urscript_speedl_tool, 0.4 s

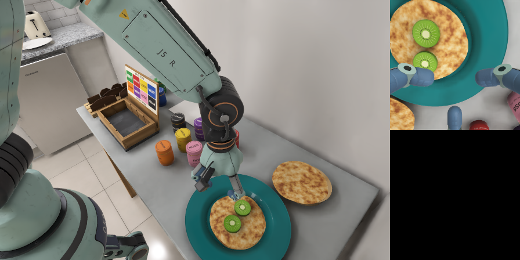R 23 462 307, 1 100 0, -50 1 87, 51, tips 0 -34 135, 29 17 135, -29 17 135. Base. Camera 565, -7 66 75, 99 10 0

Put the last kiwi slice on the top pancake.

speedl(in_tool([0.103, 0.149, -0.111, 0.00, 0.00, 0.00]), a=5)
rq_move(162)
set_thumb([0.000, 0.000, 0.000])
set_index([0.000, 0.000, 0.000])
set_middle([0.000, 0.000, 0.000])
set_base([0.000, 0.000, 0.000])
